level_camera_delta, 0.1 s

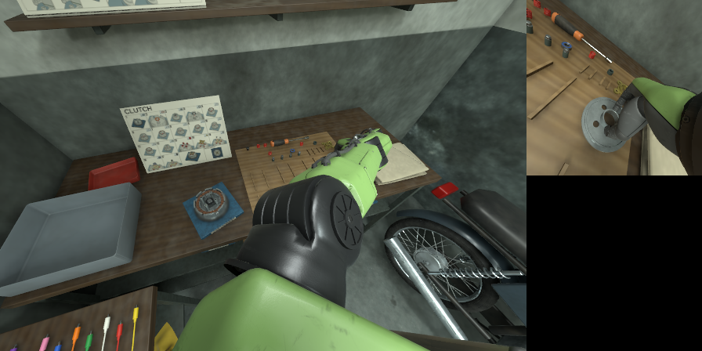R 382 644 620, 0 100 0, -29 0 96, 19, tips 15 23 124, 15 70 125, 7 43 65, -10 41 58. Base. Head -66 52. Camera 679, 0 79 61, 100 0 0

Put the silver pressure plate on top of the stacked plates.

R496485501498494500485t502521495i503479494m500500498r500500500 B500500500
